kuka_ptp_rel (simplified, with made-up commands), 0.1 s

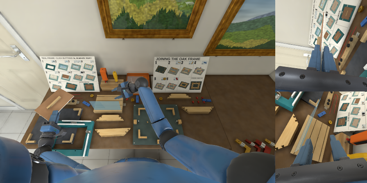R joints -24 21 87 41 -78 78, 544 146 186, 13 75 -64, 74 36 57, 44. L joints 67 -10 95 92 -62 -4, 414 501 167, 100 9 0, 0 -1 -100, 10. Torso joints 699. Base. Head 0 55. Camera 103 0 844, 57 0 -82, 0 -100 0

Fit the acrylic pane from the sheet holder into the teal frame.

R: PTP_REL {A1 -0.23, A2 0.26, A3 -0.63, A4 0.91, A5 -0.42, A6 4.73}
L: GRIP(0.0)
